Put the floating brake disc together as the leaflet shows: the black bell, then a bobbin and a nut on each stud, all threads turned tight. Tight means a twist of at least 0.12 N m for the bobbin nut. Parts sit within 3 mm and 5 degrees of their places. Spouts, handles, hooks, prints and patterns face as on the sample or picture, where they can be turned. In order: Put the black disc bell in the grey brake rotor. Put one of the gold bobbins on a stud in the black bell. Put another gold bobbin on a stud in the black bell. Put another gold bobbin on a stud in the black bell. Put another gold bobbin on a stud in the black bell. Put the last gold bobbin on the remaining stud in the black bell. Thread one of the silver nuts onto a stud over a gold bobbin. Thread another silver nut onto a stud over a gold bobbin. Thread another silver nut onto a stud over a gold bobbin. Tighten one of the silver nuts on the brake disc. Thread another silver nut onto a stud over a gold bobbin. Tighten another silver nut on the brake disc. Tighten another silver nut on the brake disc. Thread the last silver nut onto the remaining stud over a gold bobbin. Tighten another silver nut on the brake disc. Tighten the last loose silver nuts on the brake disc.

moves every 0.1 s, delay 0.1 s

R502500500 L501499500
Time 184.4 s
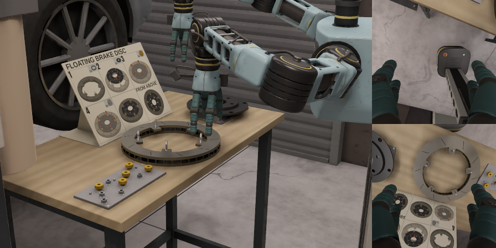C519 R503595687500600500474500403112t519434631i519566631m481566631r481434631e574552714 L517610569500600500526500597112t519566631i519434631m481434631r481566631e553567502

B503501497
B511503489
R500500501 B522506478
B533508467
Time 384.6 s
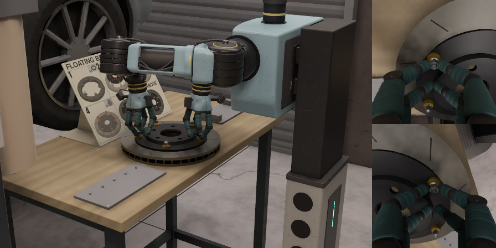C519 R514654660492599494562500422016t519484631i519516631m481509629r481490629e559610726 L469654665508599493568500574007t518511631i519488630m481494629r481505628e461577595

R509500495500433500500m500506501r500495501 L492499495500562500500t500483491i500525486m500519488r500481488e501497504
R510499496500433500500m500505501r500496501 L491499496500565501500t500482491i500527484m500521487r500479487e501496504
R510499498500433500500t500499500m500503501r500497501 L490499498500566500500t500481490i500528483m500522486r500478486
R510499500500433500500m500502501r500498501 L491499500500566500500t500480489i500529482m500523485r500477485
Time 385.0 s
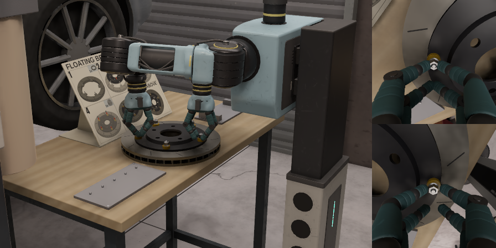C519 R517654658499599490600500493017t519484631i519517631m481515630r481485630e557605728 L466654663501599490600500507007t518511630i519488630m481494628r481504628e462575596

R510500503500433500500r500498501 L491499502500566500500
R509500505500434500500 L492499504500566500500e500498500
R508500506501434500500m500501500 L493499506500566500500i500530481m500524484e500496499
R506500507500434500500 L495499507501566500500t500479489r500476484e500496500
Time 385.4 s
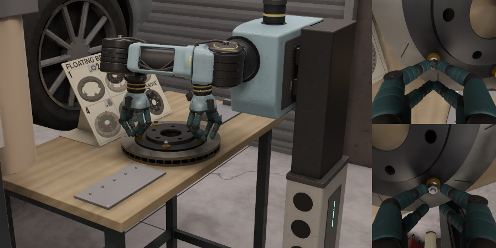C519 R520654659507599492573500569018t519483631i519517631m481517631r481483631e555599729 L463654664493599492573500431006t518511630i519488630m481494628r481504628e462575596

R504500508500433500500 L496499508501566500500
R503500509500433500500 L498499509500566500500
R500499509501433500500 L500499509500566500500
R499499509501433500500 L502499509500566501500e499501497
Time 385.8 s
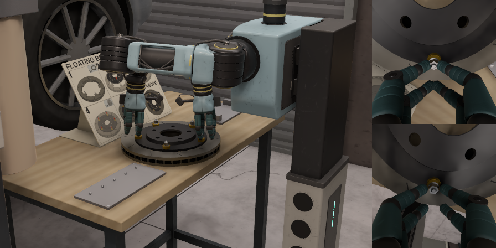C519 R522655662510599500498500600018t519483631i519517631m481517631r481483631e553595729 L461654668490599500499500400006t518511630i519488630m481494628r481504628e461575595

R497499509500434500500 L505499508500566500500e500499499
R495500508500434500500 L506499507500566500500e500498499
R494500506500433500500 L508499506500566500500
R492499504500433500500 L509498505500567500500
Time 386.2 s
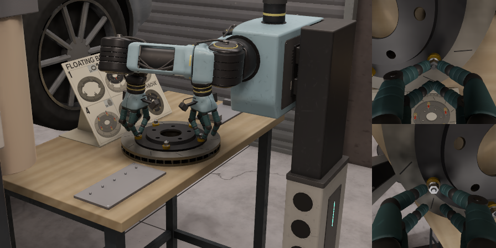C519 R520655666507599508425500566018t519483631i519517631m481517631r481483631e551590729 L463654671493599507426500433006t518511630i519488630m481494628r481504628e461575594

R492499502501433500500 L510499502501567500500
R492500500501434500500 L510499501501566500500e499504499
R492499498500434500500 L510499499500566500500e500502500
R492500497500435500500 L510499497500566501500e500501502
